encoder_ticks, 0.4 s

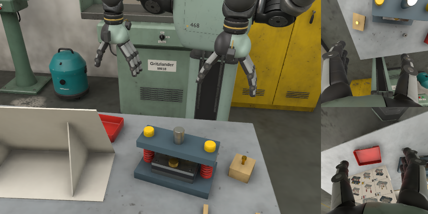R joints -34 133 50 129 -71 30 74, 413 -249 226, 0 0 -100, 0 100 0, 126, tips 0 -75 145, 23 74 147, 0 74 147, -23 74 147. L joints 135 27 -116 113 -72 35 -98, 466 122 258, 0 0 -100, 0 -100 0, 126, tips 0 76 145, 23 -74 147, 0 -74 147, -23 -74 147. Torso joints 696. Base. Camera 1183 179 610, -80 -28 -53, -34 94 2
1660,3562,2611,3518,1241,2386,2891,126,0,-75,145,23,74,147,0,74,147,-23,74,147,3586,2356,731,3331,1233,2446,936,126,0,76,145,23,-74,147,0,-74,147,-23,-74,147,696,0,0,2048

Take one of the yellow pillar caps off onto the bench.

1658,3563,2610,3515,1242,2385,2889,126,0,-75,145,23,74,147,0,74,147,-23,74,147,3584,2354,730,3326,1234,2446,934,126,0,76,145,23,-74,147,0,-74,147,-23,-74,147,696,0,0,2048
